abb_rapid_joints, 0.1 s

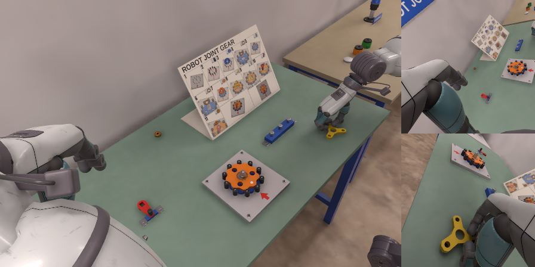R joints 142 91 -108 142 88 -52 0, 487 -263 5, 0 0 -100, 62 78 0, 1, tips 24 39 133, 27 74 136, 7 46 128. L joints 149 60 -56 61 104 -115 -35, 669 560 479, 0 0 -100, -61 79 0, 119, tips 21 14 152, 30 -130 154, 6 -130 154. Torso joints 280. Base. Camera 380 644 820, 45 -56 -70, -83 -55 -9
T_ROB_R: MoveAbsJ [142.1,90.6,-107.6,142.2,88.3,-52.1,0.0], vmax, fine, tool0;
T_ROB_R: g_MoveTo 0.7;
T_ROB_R: Set_thumb [23.8,38.8,133.2];
T_ROB_R: Set_index [27.0,73.6,135.9];
T_ROB_R: Set_middle [6.8,46.2,127.8];
T_ROB_L: MoveAbsJ [149.1,59.7,-56.2,61.4,103.7,-115.2,-34.6], vmax, fine, tool0;
T_ROB_L: g_MoveTo 119.0;
T_ROB_L: Set_thumb [21.4,13.5,151.9];
T_ROB_L: Set_index [29.9,-129.6,153.6];
T_ROB_L: Set_middle [5.8,-130.1,154.5];
Set_torso [280.3];
Set_base [0.0,0.0,0.0];

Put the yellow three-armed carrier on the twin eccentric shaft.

T_ROB_R: MoveAbsJ [142.6,87.9,-106.2,141.8,90.0,-52.9,1.4], vmax, fine, tool0;
T_ROB_R: g_MoveTo 0.0;
T_ROB_R: Set_thumb [25.5,52.6,126.6];
T_ROB_R: Set_index [29.3,59.8,128.0];
T_ROB_R: Set_middle [6.2,58.3,138.7];
T_ROB_L: MoveAbsJ [149.1,59.6,-56.3,61.2,103.6,-115.2,-34.7], vmax, fine, tool0;
Set_base [-0.1,0.1,0.0];
